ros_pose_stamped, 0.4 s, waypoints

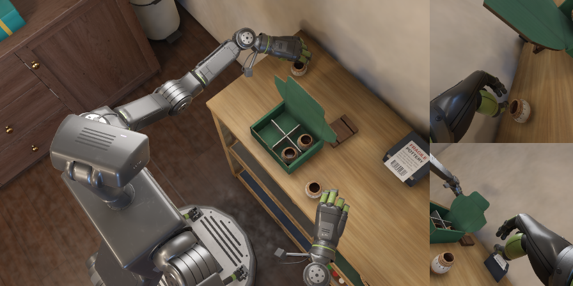R 442 -271 189, 69 35 -63, 46 46 76, 16, tips 15 31 124, 23 63 125, 6 63 125, -10 40 66, -21 39 60. L 722 156 76, 50 -19 -85, -45 78 -44, 16, tips 15 -31 124, 24 -62 125, 6 -62 125, -10 -40 66, -21 -39 60. Base. Camera 129 -442 1450, 13 37 -92, 78 -61 -14
right_pose: {position: {x: 0.4416, y: -0.2709, z: 0.1890}, orientation: {x: 0.392, y: 0.814, z: 0.339, w: 0.261}}
right_gripper: {position: 0.0161}
right_thumb: {thumb_x: 0.0147, thumb_y: 0.0315, thumb_z: 0.1241}
right_index: {index_x: 0.0233, index_y: 0.0626, index_z: 0.1254}
right_middle: {middle_x: 0.0062, middle_y: 0.0626, middle_z: 0.1250}
right_ring: {ring_x: -0.0100, ring_y: 0.0404, ring_z: 0.0659}
right_little: {little_x: -0.0210, little_y: 0.0388, little_z: 0.0596}
left_pose: {position: {x: 0.7224, y: 0.1560, z: 0.0763}, orientation: {x: -0.288, y: 0.917, z: -0.170, w: 0.218}}
left_gripper: {position: 0.0161}
left_thumb: {thumb_x: 0.0151, thumb_y: -0.0312, thumb_z: 0.1244}
left_index: {index_x: 0.0236, index_y: -0.0621, index_z: 0.1255}
left_middle: {middle_x: 0.0063, middle_y: -0.0623, middle_z: 0.1253}
left_ring: {ring_x: -0.0097, ring_y: -0.0402, ring_z: 0.0664}
left_little: {little_x: -0.0213, little_y: -0.0390, little_z: 0.0598}
base: {forward: 0.0000, left: 0.0000, turn_left: 0.000}

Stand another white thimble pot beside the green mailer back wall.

right_pose: {position: {x: 0.4416, y: -0.2709, z: 0.1890}, orientation: {x: 0.392, y: 0.814, z: 0.338, w: 0.262}}
right_gripper: {position: 0.0166}
right_thumb: {thumb_x: 0.0147, thumb_y: 0.0316, thumb_z: 0.1241}
right_index: {index_x: 0.0233, index_y: 0.0625, index_z: 0.1254}
right_ring: {ring_x: -0.0100, ring_y: 0.0404, ring_z: 0.0658}
right_little: {little_x: -0.0207, little_y: 0.0387, little_z: 0.0597}
left_pose: {position: {x: 0.7296, y: 0.1481, z: 0.0432}, orientation: {x: -0.291, y: 0.917, z: -0.168, w: 0.216}}
left_gripper: {position: 0.0165}
left_thumb: {thumb_x: 0.0152, thumb_y: -0.0310, thumb_z: 0.1244}
left_index: {index_x: 0.0239, index_y: -0.0624, index_z: 0.1256}
left_middle: {middle_x: 0.0060, middle_y: -0.0626, middle_z: 0.1255}
left_ring: {ring_x: -0.0097, ring_y: -0.0403, ring_z: 0.0660}
left_little: {little_x: -0.0210, little_y: -0.0393, little_z: 0.0600}
base: {forward: 0.0001, left: 0.0000, turn_left: 0.000}
